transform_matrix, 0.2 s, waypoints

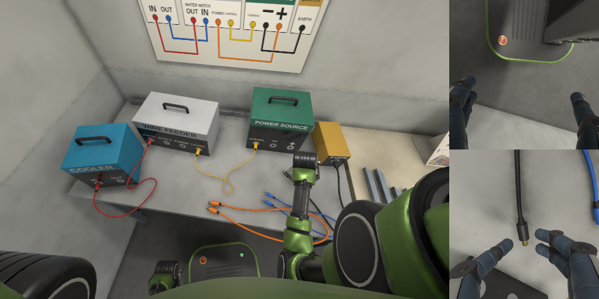R 437 -377 932, 11 6 -99, -50 86 0, 30, tips 0 -24 146, 12 23 147, -12 23 147. L 36 215 653, -1 0 -100, -100 0 1, 126, tips 0 75 145, 12 -74 147, -12 -74 147. Base. Head -7 57. Camera 100 -8 1722, 54 -6 -84, -12 -99 0
right matrix: -0.858 -0.503 0.109 0.437 -0.499 0.864 0.062 -0.377 -0.125 -0.001 -0.992 0.932; gripper: 0.030; thumb: 0.000 -0.024 0.146; index: 0.012 0.023 0.147; middle: -0.012 0.023 0.147
left matrix: -0.002 -1.000 -0.014 0.036 -1.000 0.002 0.000 0.215 0.000 0.014 -1.000 0.653; gripper: 0.126; thumb: 0.000 0.075 0.145; index: 0.012 -0.074 0.147; middle: -0.012 -0.074 0.147
base: 0.000 0.000 0.000
head: -0.119 1.001

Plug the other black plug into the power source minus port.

right matrix: -0.855 -0.506 0.117 0.443 -0.502 0.863 0.066 -0.374 -0.134 -0.002 -0.991 0.929; gripper: 0.029
left matrix: -0.002 -1.000 -0.014 0.036 -1.000 0.002 0.001 0.215 -0.001 0.014 -1.000 0.653
